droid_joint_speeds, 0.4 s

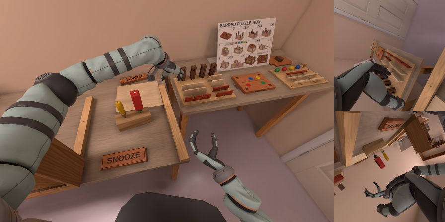R joints -11 27 -35 135 -28 -7 -53, 370 -83 957, 98 -1 19, 0 100 1, 42, tips 13 12 104, 17 67 105, 3 67 105. L joints 80 40 -59 79 91 -68 -10, 628 66 991, 39 20 -90, -27 96 10, 64, tips 13 -1 105, 18 -77 105, 4 -77 105. Torso joints 249. Base. Head 8 44. Camera 134 11 1369, 62 10 -78, 13 -99 -2

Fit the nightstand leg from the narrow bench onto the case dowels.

[0.00, 0.00, 0.00, 0.00, 0.00, 0.00, 0.00, 0.47, 0.000, 0.000, 0.000, 0.000, 0.000, 0.000, 0.000, 0.000, 0.000, -0.41, -0.05, -0.15, 0.13, -0.57, 0.49, 0.10, 0.21, 0.000, 0.000, 0.000, 0.000, 0.000, 0.000, 0.000, 0.000, 0.000, 0.000, 0.000, 0.000, 0.000, 0.00, 0.00]
